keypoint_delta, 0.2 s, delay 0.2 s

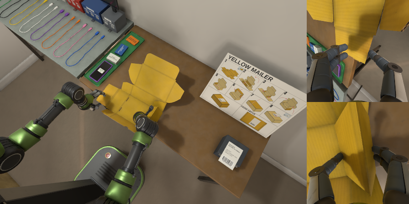R -43 934 266, 23 95 22, 80 -5 -60, 69, tips 0 -44 145, 12 40 146, -12 45 146. L -328 932 397, 37 81 46, -38 58 -72, 48, tips 0 33 146, 12 -32 147, -12 -32 147. Base. Camera 1757, -1 93 38, 100 2 0

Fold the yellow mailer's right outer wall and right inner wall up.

R504505492513501489489501508t500508500i500495500m500495500 L508500510501497504498502498t500499499i500499500m500500500 B500500500
